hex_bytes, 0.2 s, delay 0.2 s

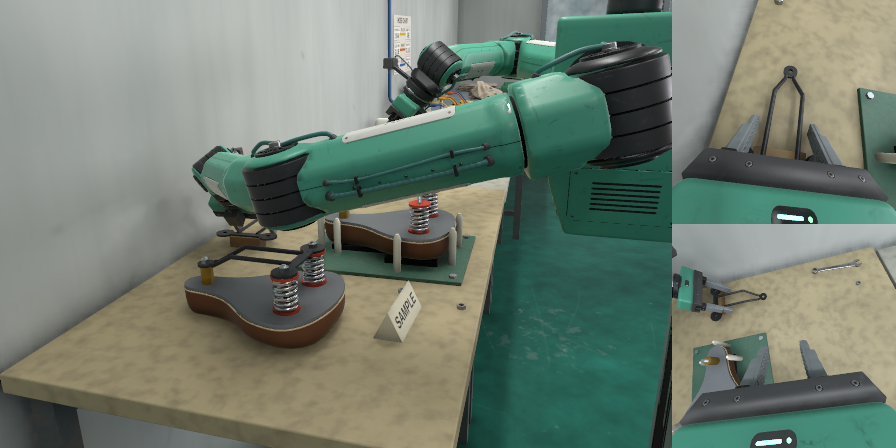R 92 223 1273, -57 79 22, 36 0 93, 46. L -187 384 1188, 21 75 63, 95 0 -32, 72. Base. Camera 414, -1 31 95, 100 3 0

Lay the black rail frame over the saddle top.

8008008008008008009548077F47F97FB7FB7FDA39800800800
